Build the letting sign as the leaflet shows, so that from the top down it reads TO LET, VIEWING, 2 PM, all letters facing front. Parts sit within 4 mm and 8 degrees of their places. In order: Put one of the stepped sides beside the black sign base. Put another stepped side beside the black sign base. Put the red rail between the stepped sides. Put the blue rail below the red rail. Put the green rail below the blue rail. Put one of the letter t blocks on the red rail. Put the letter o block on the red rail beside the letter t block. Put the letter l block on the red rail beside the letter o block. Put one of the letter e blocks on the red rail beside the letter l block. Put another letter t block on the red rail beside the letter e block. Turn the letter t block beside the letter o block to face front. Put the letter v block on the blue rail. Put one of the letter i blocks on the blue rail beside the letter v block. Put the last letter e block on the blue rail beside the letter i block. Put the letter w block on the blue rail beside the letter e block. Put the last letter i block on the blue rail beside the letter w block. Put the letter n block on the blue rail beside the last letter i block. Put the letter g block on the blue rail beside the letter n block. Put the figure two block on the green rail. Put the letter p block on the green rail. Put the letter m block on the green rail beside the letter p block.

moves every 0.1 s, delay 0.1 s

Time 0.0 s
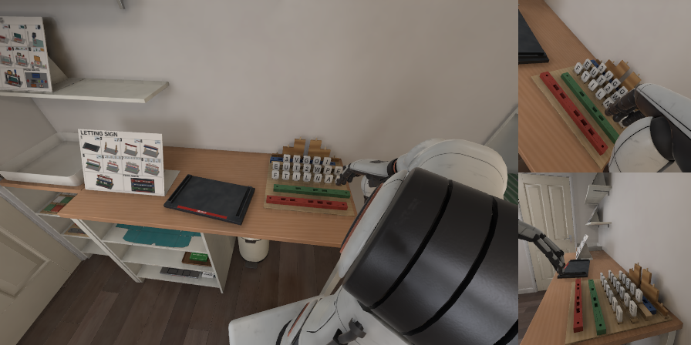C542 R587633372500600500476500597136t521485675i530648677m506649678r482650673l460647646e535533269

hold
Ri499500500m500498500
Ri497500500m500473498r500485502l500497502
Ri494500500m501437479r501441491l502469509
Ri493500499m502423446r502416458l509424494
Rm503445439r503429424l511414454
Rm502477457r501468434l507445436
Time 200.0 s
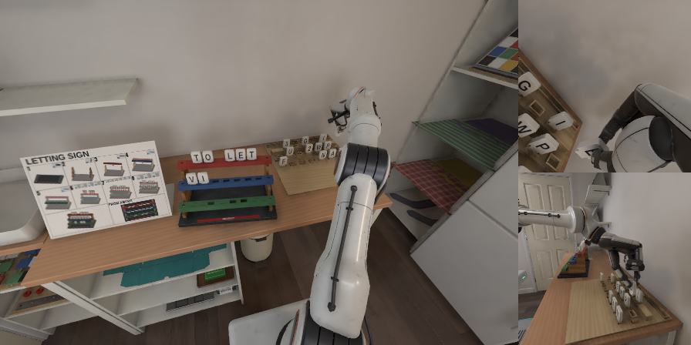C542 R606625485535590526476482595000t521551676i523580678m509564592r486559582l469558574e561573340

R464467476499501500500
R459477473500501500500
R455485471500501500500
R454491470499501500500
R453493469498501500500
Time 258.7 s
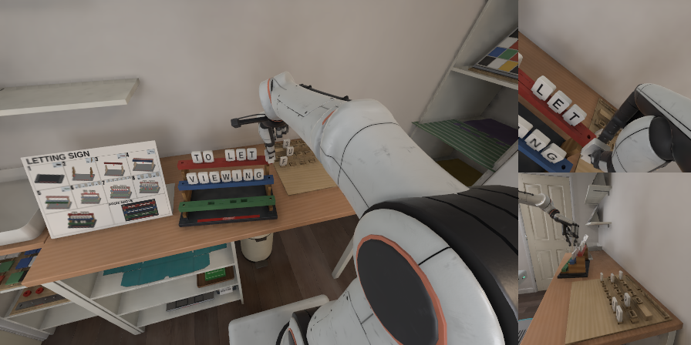C542 R510606401513599508485494599000t521550677i523579679m509563591r485560582l469559574e539534264

R454506471500501503500
R454508474500501503500
R452510477501500504500
R451513480501500504500
R453517482502500504500
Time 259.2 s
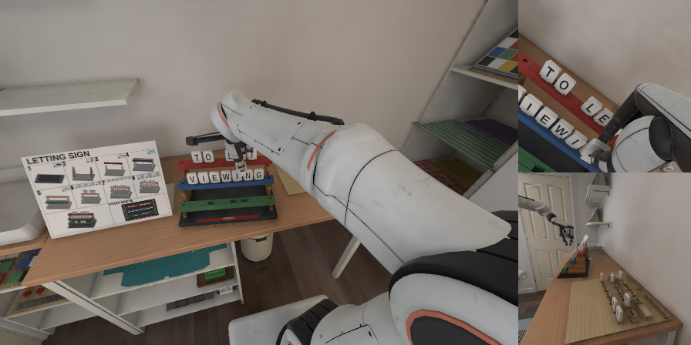C542 R484610387508599511487490599000t521550677i523579679m509563591r485560582l469559574e543534262

R455522484502500505500
R459528485502500505500
R467536487502500505500
R476540490502500505500
R488535495502500504500
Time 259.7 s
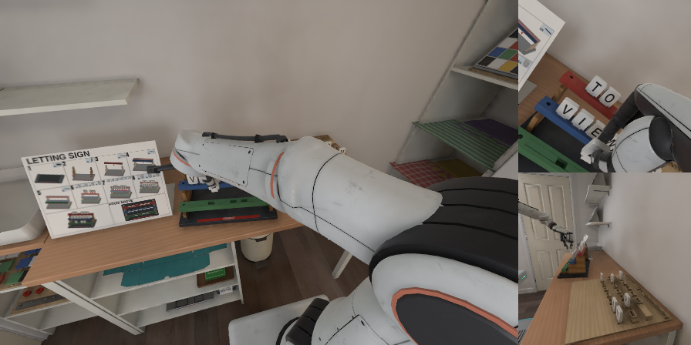C542 R463625380501599516489485598000t521550677i523579679m509563591r485560582l469559574e539533269

R496527497
R501515499501499502500
hold
R502499500500500501500
hold
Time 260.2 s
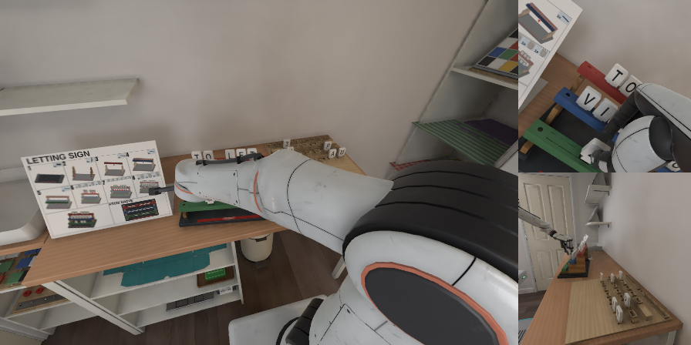C542 R460635379498598518489482598000t522550677i523579679m509563591r485560582l469559574e537533271

hold
R501501502499500500500
R501503503499501500500
R501504503499501500500
R501504502499501500500
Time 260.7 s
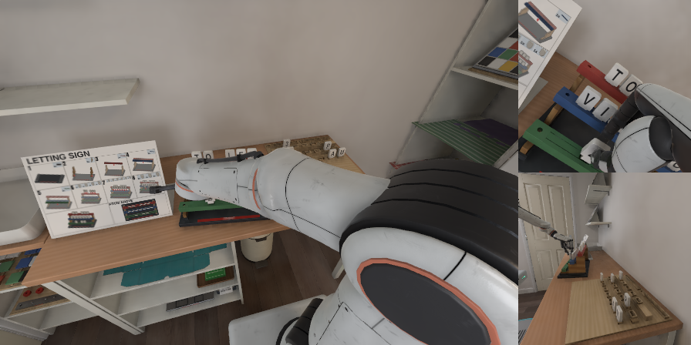C542 R460636380498599516491484598000t522550677i523579679m509563591r485560582l469559574e536533272

R501504501
R501505500
R501505500
R501505500
R501505500
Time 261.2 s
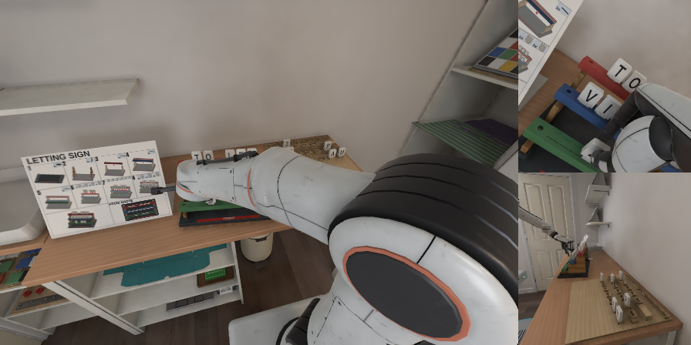C542 R460639380498599515491485598000t522550677i523579679m509563591r485560582l469559574e534533274

R501504500
hold
R501499499
hold
hold
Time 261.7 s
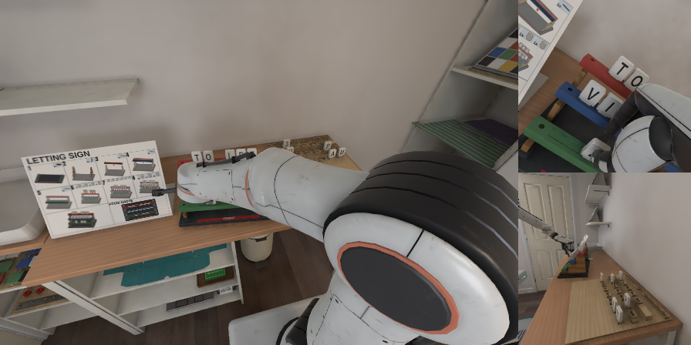C542 R460640380498599515491484598000t522550677i523579679m509563591r485560582l469559574e534533274

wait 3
R501499500t501506499i501495498
Rt500501500i500499500
Rt500499500i500501500
Rt500499500i500501500
Rt500498500i500502500
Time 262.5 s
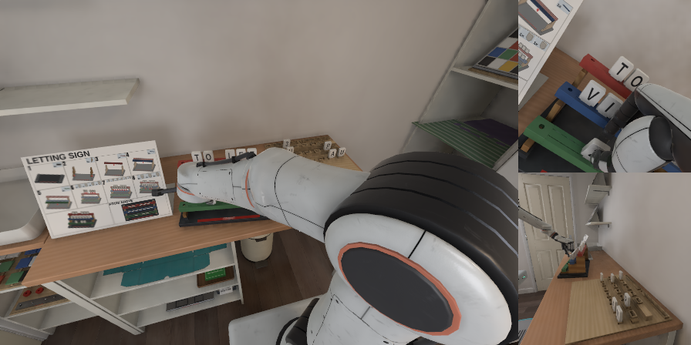C542 R460640380498599515491485598001t521549677i523580679m509563591r485560582l469559574e534533274

R501497499t500498500i499503500
R501488499t500495499i499508499m500500503r500499503l500499502
R502476499t500497499i499506499m500499507r500500505l501497504
R504462500t500499500m500500506r500499505l500499503
R508454502500500499500t500502500i500501500m500502505r500500505l500499502
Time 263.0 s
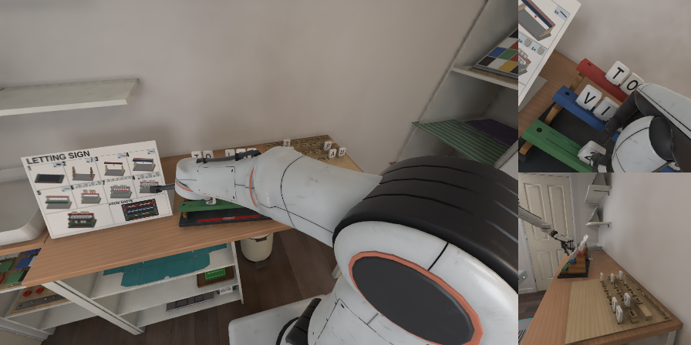C542 R460633380498599516491484598008t521545676i522587678m509563596r486559586l469557577e538533270

R516453509500499499500i500499500m499501505l500500502
R525457516500499498500m500500503r500500503l501500503
R533463523m500500503r500500503l501500502
R538471527500499499500m500500502l501500502
R541479530500499498500r500499502l500500502
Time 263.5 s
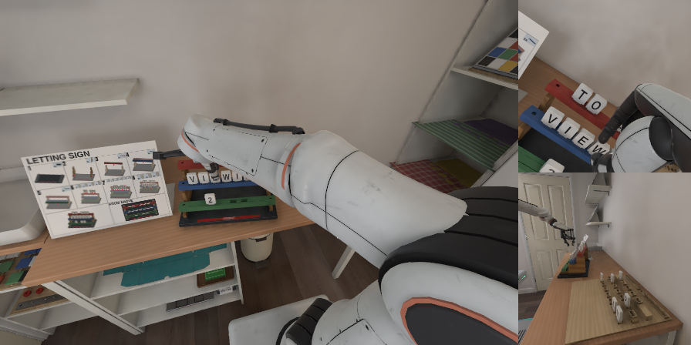C542 R472611388500599516490485598007t521547676i522586678m509564602r486559591l469557581e542534264

R543483532501499498500m500499502r500499502l500500502
R544488533501499498500l500500502
R545491533501500498500r500499501
R544495533502500498500m500499501l501499501
R545498533502500498500l501499501
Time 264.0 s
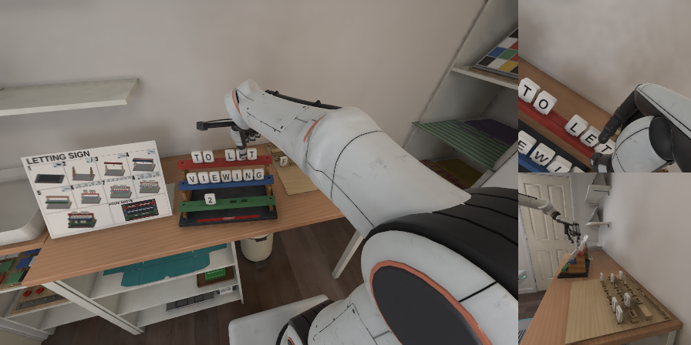C542 R495603406502599515487485598006t521547676i522586678m509563604r486557594l469556584e538533268

R544500532502499497500
R544502532
R545505533501500498500
R544507532501500498500
R543508532502499497500
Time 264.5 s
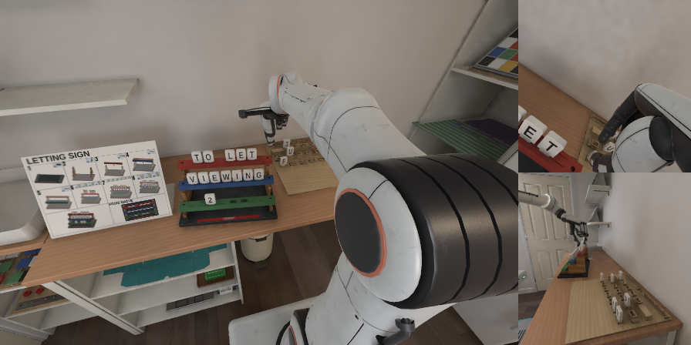C542 R519605424505599516485485598006t521547676i522586678m509562605r486557594l470556584e536534281

R543508532502499497500
R543509532
R543510531502500498500
R543509531502499497500
R543508532
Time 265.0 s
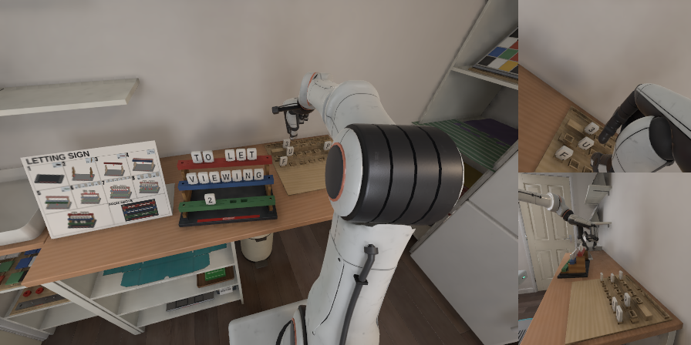C542 R542609442508598517482484597006t521547676i522586678m509562605r486557594l470556584e540538299

R543508532502499498500
R542507531502499498500
R543506532502499498500
R542505532502500498500
R543504533502500497500
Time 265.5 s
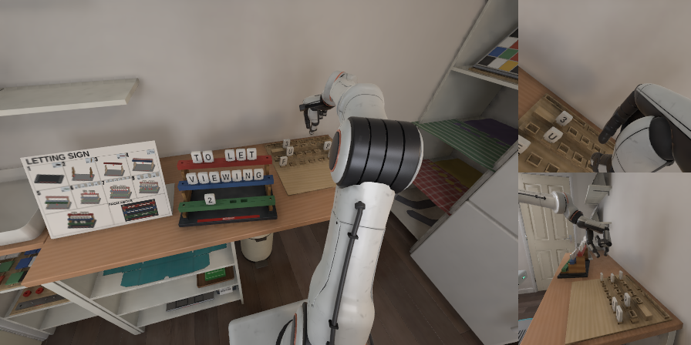C542 R563613458510598519479484596006t521547676i522586678m509562605r486557594l470556584e546545314

R543504533
R542508532502499498500
R540514531
R534524527502499498500
R529535523
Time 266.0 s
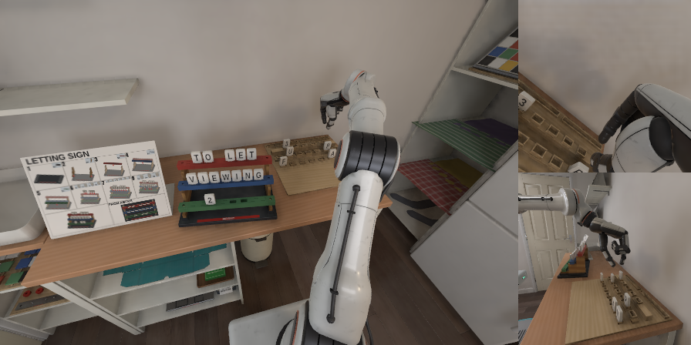C542 R589618477513597520477484596006t521547676i522586678m509562605r486557594l470556584e560569338

R520543517
R512546511502500498500
R504538505
R500528501
R498515499
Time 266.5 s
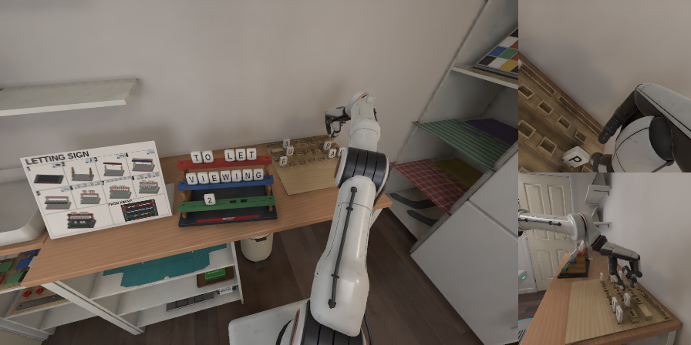C542 R598640484515597521476483596006t521547676i522586678m509562605r486557594l470556584e564579343

hold
hold
hold
R497511499500499499500t500502500i500498500
R496520499t500504500i500495500
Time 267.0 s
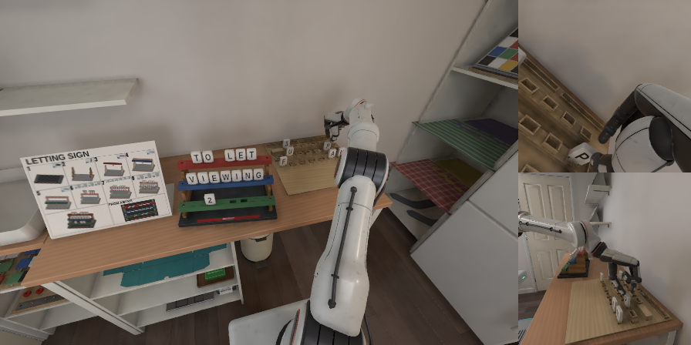C542 R597643484516596522476482595006t521547676i522586678m509562605r486557594l470556584e564579343

R497520499500499500500
R498510499t500504500i501495500
R499504498t500503500i501495500
Rt500501500i500498499
Rt501504499i501495498m500500497r500501497l500500498
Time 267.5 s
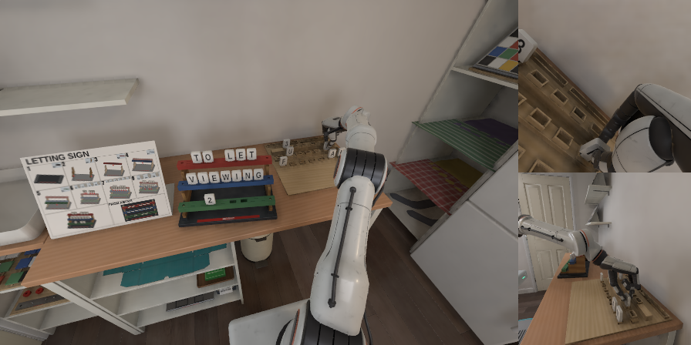C542 R597650484516596522475482595000t521550677i523581679m509562605r486557594l470556584e564580344

Rt501505498i501495498m500499495r500500496l501501496
Rt501507498i501494498r500500496
Rm500500495r500500496l501501496
Rt501506499m500500495r500500496l501501497
R499497499r500501496l500501497
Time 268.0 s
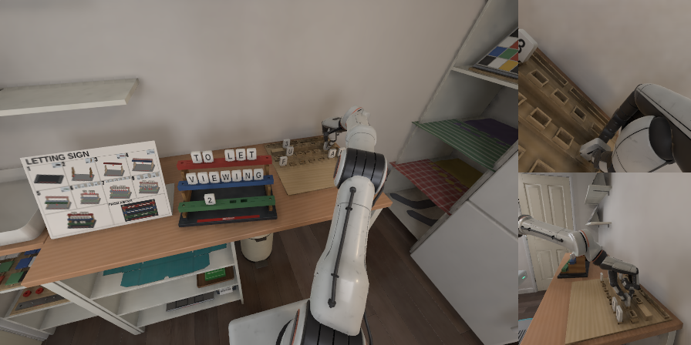C542 R597650484516596522475482595000t521551676i523580678m509562599r486557588l470557579e564580344

R499488499m500500496r500501496l500501497
R499477499m500500496r500501496l500501497
R498463497500501499500
R495455495499501499500t501506498m500501497r500502498l500501498
R489449490499501499500
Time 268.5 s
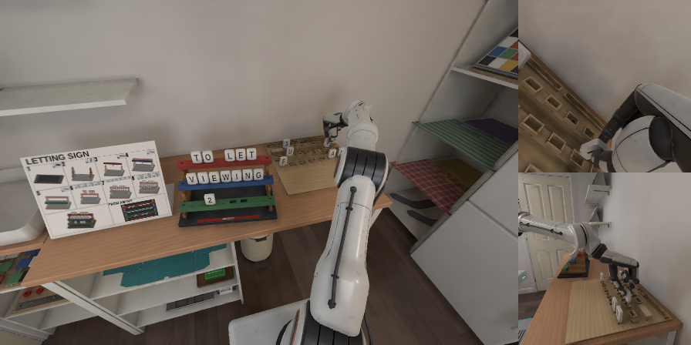C542 R596639484516596522475483595000t521551677i523580678m509562593r486558583l469558575e562576342

R483451485499501499500
R475457478499501499500
R468466471499502499500
R462477466
R460486464499501499500
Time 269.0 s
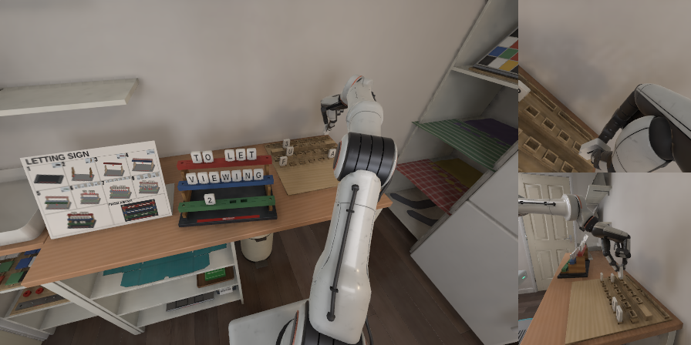C542 R584617473518596521478483596000t521551676i523580678m509563592r486560582l469559574e553556328

R459494463498501499500
R458495463498501499500
R457494463498501500500
R457493462498502500500
R459493463
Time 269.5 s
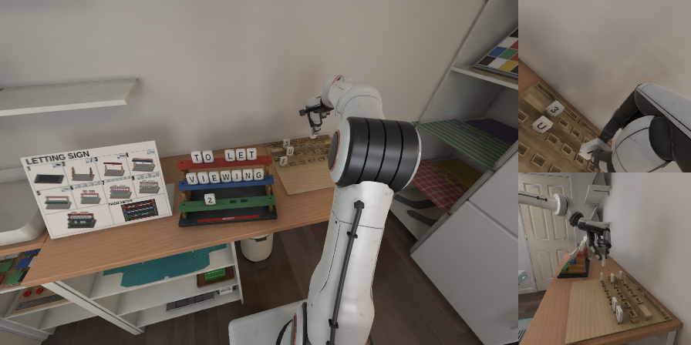C542 R565614456520596520479484597000t521551676i523580678m509563592r486560582l469559574e544543311

R459492463498501500500
R459491464498501500500
R459490464498501500500
R459489463498501500500
R460489463499501500500
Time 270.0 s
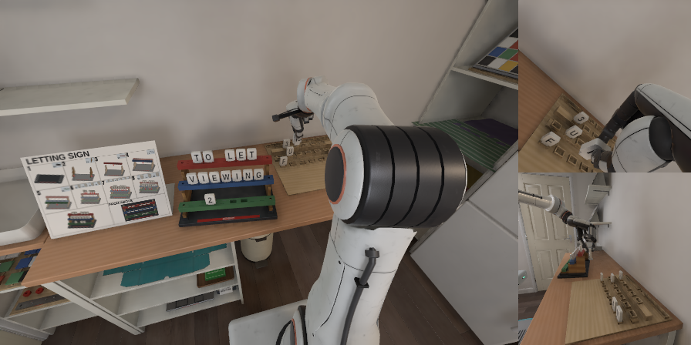C542 R541609435522596519482485597000t522551676i523580678m509563592r486560582l469559574e536535287

R459491464499501501500
R459492464498501501500
R459495463498501501500
R459497463499501501500
R459500463499501501500
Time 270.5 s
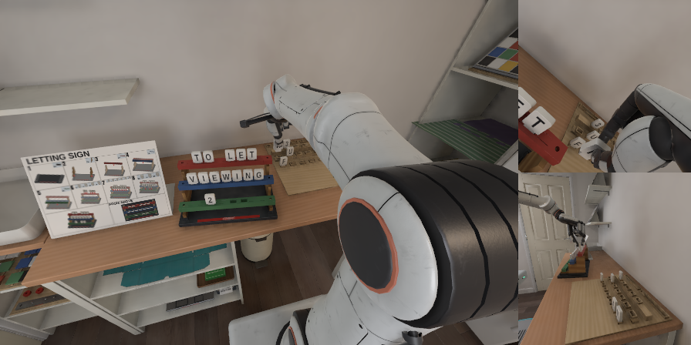C542 R519604415521596519485484598000t522551676i523580678m509563592r486560582l469559574e537533270

R459502463499501501500
R460506464499501501500
R460509464499501501500
R460514464
R462519466499501501500
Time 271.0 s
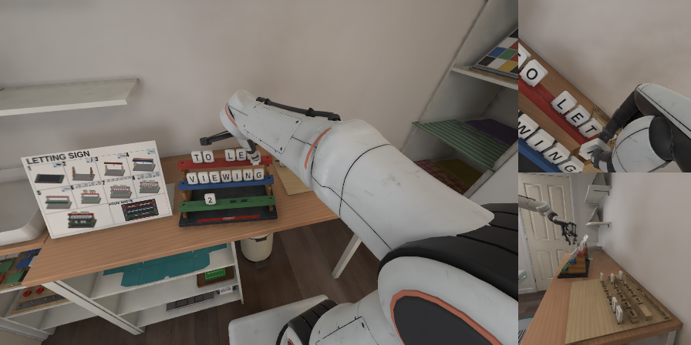C542 R497607396521596520487483598000t522551676i523580678m509563592r486560582l469559574e542534261

R467528470
R472537474499500502500
R479544481
R488545488499500502500
R494539493
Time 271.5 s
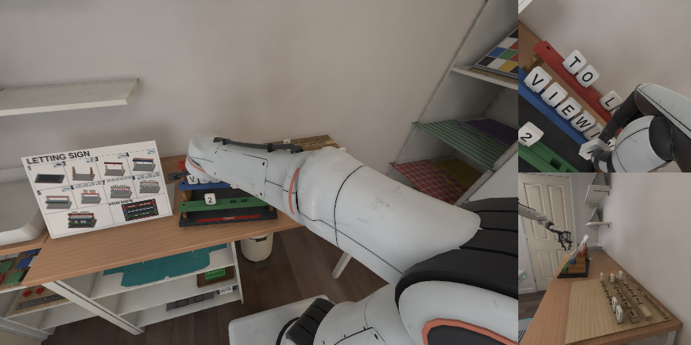C542 R482625382520596520489482598000t522551676i523580678m509563592r486560582l469559574e542534265

R498529496
R500514499
R501505499
hold
hold
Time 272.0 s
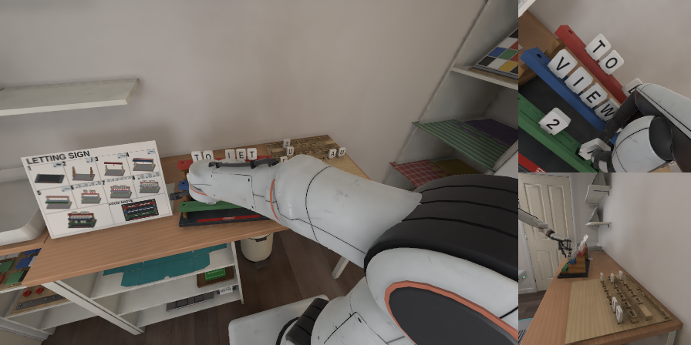C542 R481636381519596519489482598000t522551676i523580678m509563592r486560582l469559574e540533267

hold
hold
R502500501
hold
R502500501
hold
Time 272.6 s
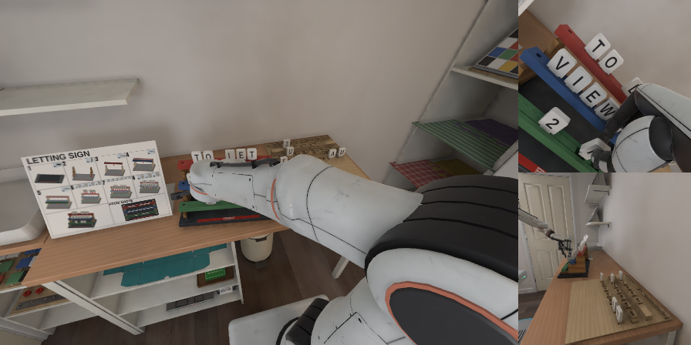C542 R481636381519596519489482598000t522551676i523580678m509563592r486560582l469559574e540533268

hold
hold
R500500501499501500500
R498500503496502500500
R497501504494503500500
R498503503495502500500
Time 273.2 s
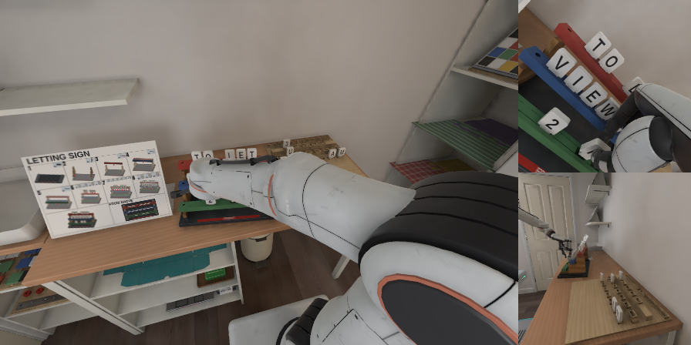C542 R481636382519597517490485598000t522551676i523580678m509563592r486560582l469559574e539533269

R500505502497501500500
R501505501
R501505500
R500505499
R500505499
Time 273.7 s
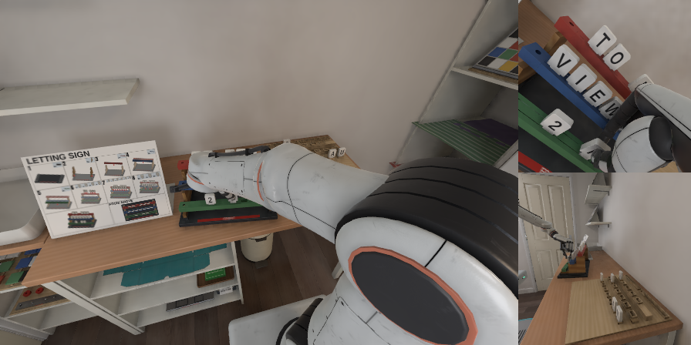C542 R480639382520597511493490599000t522551676i523580678m509563592r486560582l469559574e535533272

R501504500t501507498i500496499r499501499
hold
hold
Rt502505499
R501499500t500502499i500498499
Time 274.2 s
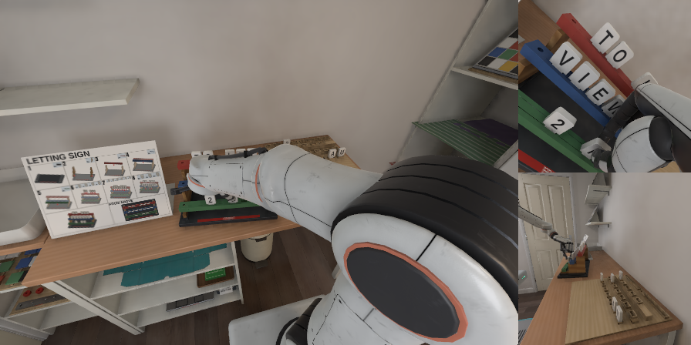C542 R480640383520597511493490599000t521551676i523581678m509563592r485560581l469559574e535533273

Rt500499500i500501500
Rt500499500
Rt500498500i500502500
R501498499t500498500i500503500
R501488498t500497500i499503500
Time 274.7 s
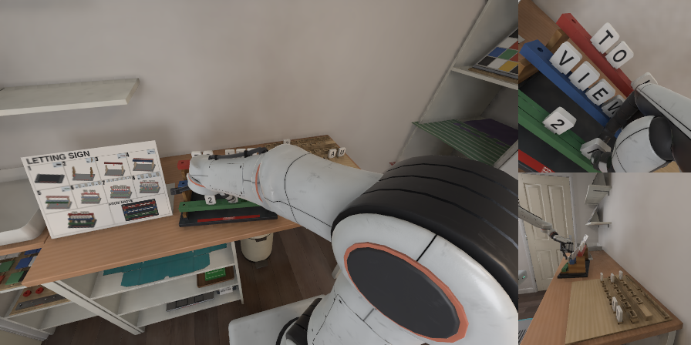C542 R480640382520597511493490599002t521549676i523582678m509563592r485560581l469559574e535533273

R501476498t500499500i499503500m500500503r500499502l500499502
R503463499t500499500i499502500r500498506l501498505
R508455501i500502500m499499510r500499506l500499505
R518454508501499500500r500500505l501498506
R528459515m499500507r500501504l501498505
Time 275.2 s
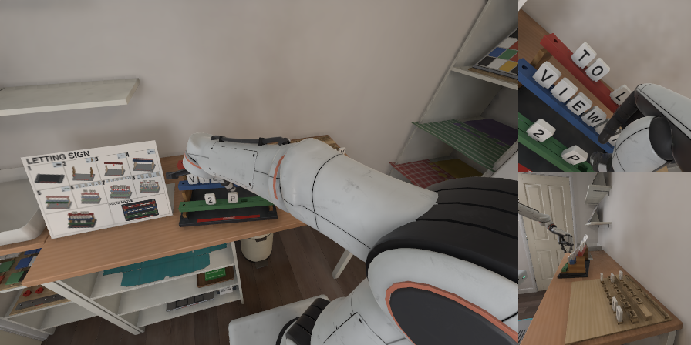C542 R484621383519597512492489599005t521547676i522586678m509562600r486559588l469557580e542534265

R537471523500499500500m500500503r500500503l501498504
R542484528500499500500m500500503r500500503l500500502
R546494531501499499500m500500503r500499502l500500502
R546499530502499499500r500499502
R546500530502499500500l501500501
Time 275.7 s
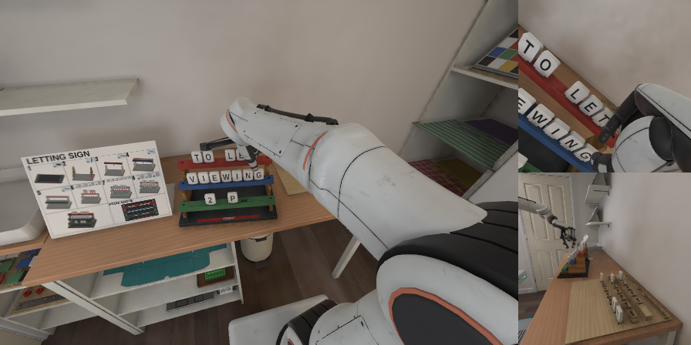C542 R505613398519597513489489599005t521547676i522586678m509562605r486558592l469555585e540534263

R547501531502499500500r500499501
R546501531502499499500r500499501
R546500531502499499500
R546500530502499500500
R546500530502499500500
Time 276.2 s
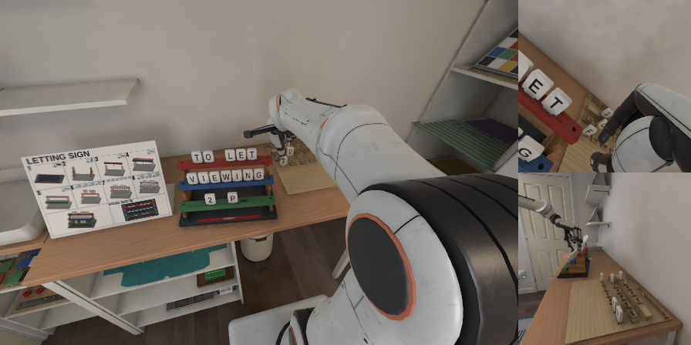C542 R530613415518597514486488598005t521547676i522586678m509562605r486557594l470556585e536533273

R546499531502499499500
R547499531502498499500
R546499530
R546499530502499500500
R546500531502499500500
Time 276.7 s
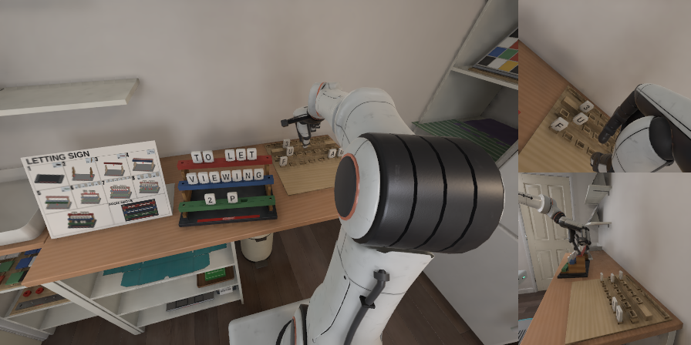C542 R552612430518597516483487598005t521547676i522586678m509562605r486557594l470556585e538535286

R546501531502499499500
R545502530502499499500
R544502530502499500500
R545504530502499500500
R545505530502498500500
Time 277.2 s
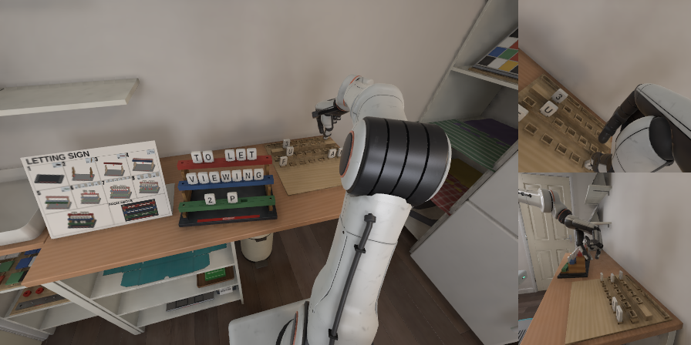C542 R576613448517597518481486597005t521547676i522586678m509562605r486557594l470556585e546541305

R545506530
R544507530502499500500
R543512530502499500500
R541518528502499500500
R536528525502499500500
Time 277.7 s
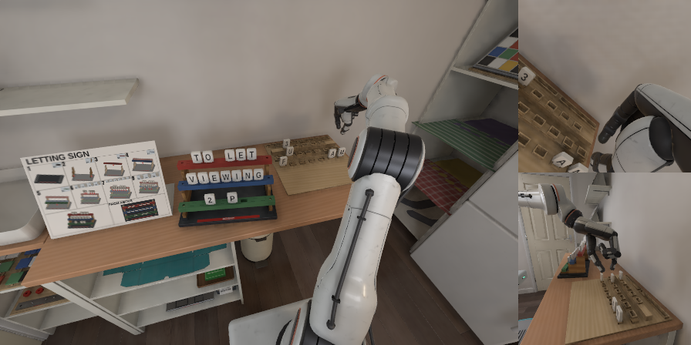C542 R603619466516597519478485596005t521547676i522586678m509562605r486557594l470556585e562560328

R530536521502499499500
R521543515502499499500
R512545510
R506538505502500500500
R502530501502500500500
